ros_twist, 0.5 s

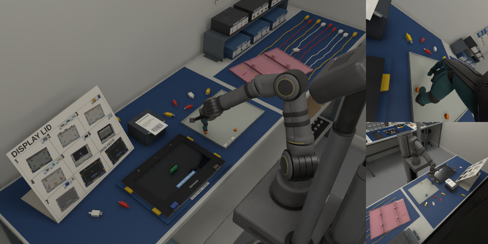R 507 -63 48, 0 0 -100, 75 -66 0, 21, tips 13 16 91, 14 63 91, 5 37 62. Base. Camera -203 887 1169, 48 -55 -68, -76 -65 0

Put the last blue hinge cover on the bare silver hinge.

twist: {linear: {x: 0.100, y: -0.222, z: -0.001}, angular: {x: 0.00, y: 0.00, z: -0.45}}
gripper: {position: 0.021}
thumb: {thumb_x: 0.000, thumb_y: 0.000, thumb_z: 0.000}
index: {index_x: 0.000, index_y: 0.000, index_z: 0.000}
middle: {middle_x: 0.000, middle_y: 0.000, middle_z: 0.000}
cmd_vel: {linear: {x: 0.000, y: 0.000}, angular: {z: 0.000}}
